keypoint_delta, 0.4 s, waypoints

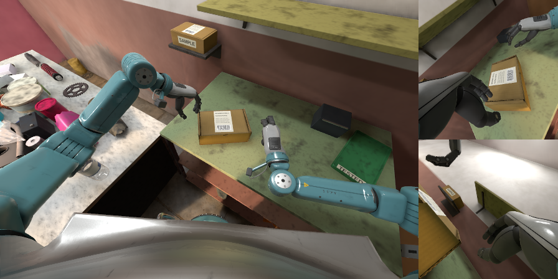R 213 428 332, 15 54 83, -9 -83 56, 21, tips 15 29 124, 21 64 125, 4 64 125. L -72 394 375, 6 100 -6, -79 1 -62, 37, tips 15 -21 124, 21 -73 125, 4 -73 125. Base. Head 4 57. Camera 1339, 0 84 54, 100 0 0

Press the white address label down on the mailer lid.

R501499500501509493499489507t501492500i500509500m500509500 L497498501489500491509500507t500509500i500491500m500491500 B500500500 E499500
